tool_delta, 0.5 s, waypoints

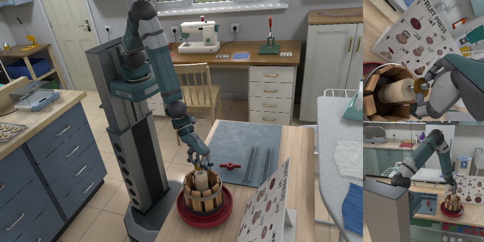R -30 696 773, -16 97 -19, 72 -1 -70, 19, tips 17 23 106, 17 70 108, 6 44 64. Base. Camera 1699, -7 53 85, 99 14 0

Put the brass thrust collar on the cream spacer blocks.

R508500529500500500486t500502499i501495498m500500500 B500500499
